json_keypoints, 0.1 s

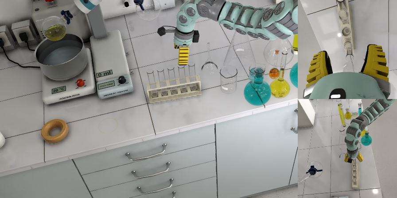R 270 -455 215, 13 -17 -98, -77 -64 1, 71. Camera 1200 199 1214, -50 -47 -73, -55 82 -15
{"arm": {"points": [254.2, -434.3, 331.7, 305.2, -425.3, 214.3, 235.4, -483.7, 214.8]}}

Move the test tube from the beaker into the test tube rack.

{"arm": {"points": [254.4, -435.5, 337.7, 305.5, -426.5, 220.6, 236.3, -484.1, 220.6]}}
